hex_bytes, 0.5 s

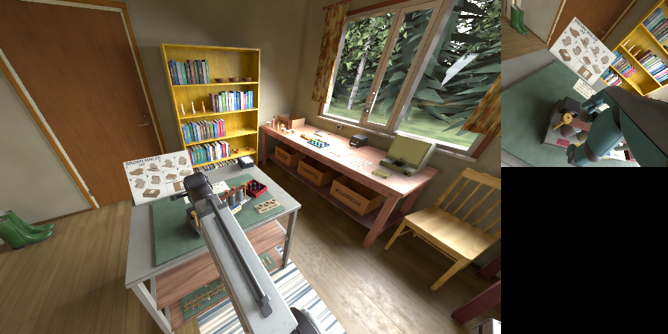R -265 562 593, 1 100 1, -46 -1 89, 69, tips 15 5 122, 24 90 123, 6 90 123, -9 32 79, -18 32 71. Base. Camera 797, 0 51 86, 100 0 0

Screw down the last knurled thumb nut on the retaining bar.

7936B765C80681549140A800800800800800800800800800800800800800800800800800800
